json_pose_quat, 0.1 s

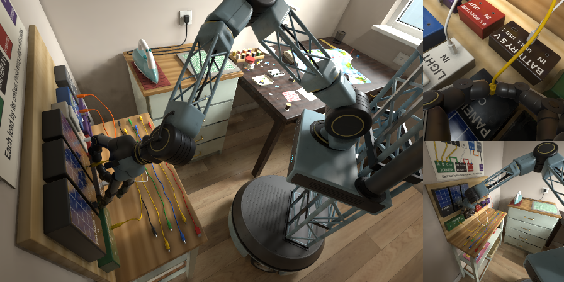R 722 491 996, 81 17 -56, -57 42 -70, 5, tips 0 -17 157, 30 113 166, 0 12 159, -30 112 167. Base. Camera 335 702 1519, 18 -64 -75, -92 -37 10
{"arm": {"position": [0.722, 0.491, 0.996], "rotation": [0.433, -0.505, 0.724, -0.181], "gripper": 0.005, "thumb": [0.000, -0.017, 0.157], "index": [0.030, 0.113, 0.166], "middle": [0.000, 0.012, 0.159], "ring": [-0.030, 0.112, 0.167]}, "base": [0.000, 0.000, 0.000]}

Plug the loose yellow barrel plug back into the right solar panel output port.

{"arm": {"position": [0.726, 0.495, 0.996], "gripper": 0.000, "thumb": [0.000, -0.004, 0.150], "index": [0.030, 0.105, 0.171], "middle": [0.000, -0.007, 0.148], "ring": [-0.030, 0.104, 0.172]}}
